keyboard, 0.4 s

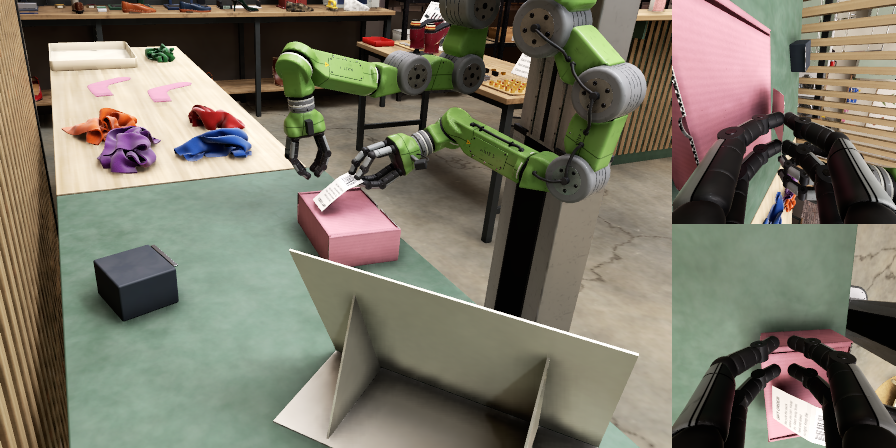R -43 507 1347, 14 99 3, 93 -14 33, 8, tips 19 -12 147, 18 12 147, -18 12 147, -18 -12 147. L 68 484 1263, -88 37 -31, -35 -93 -13, 0, tips 19 5 146, 18 -7 146, -18 -9 147, -18 4 146. Base. Camera 637, 2 43 90, 100 -4 0

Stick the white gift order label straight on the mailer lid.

R> d10 f5 s20 L> d3 f19 w1 i2 l7
